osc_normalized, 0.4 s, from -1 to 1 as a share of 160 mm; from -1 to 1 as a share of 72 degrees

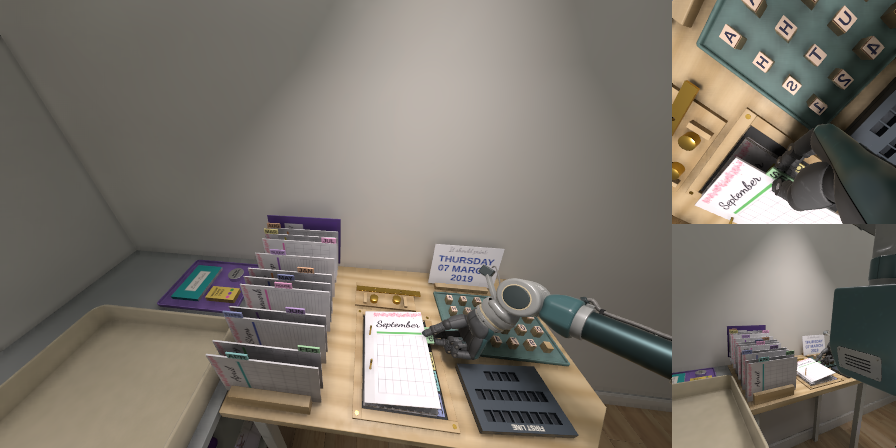R 454 -232 50, 11 91 -40, -8 -39 -92, 0, tips 14 40 125, 23 54 126, 9 54 126, -10 43 56, -22 42 51. Base. Camera 141 -5 581, 84 0 -55, 0 -100 0

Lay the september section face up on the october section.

[-0.012, -0.085, 0.000, -0.094, 0.009, 0.001, 0.85, -0.004, -0.052, 0.006, -0.001, 0.044, 0.003, 0.005, 0.045, 0.003, 0.000, 0.000, 0.000, 0.000, 0.000, 0.000, 0.000, 0.000, 0.000]
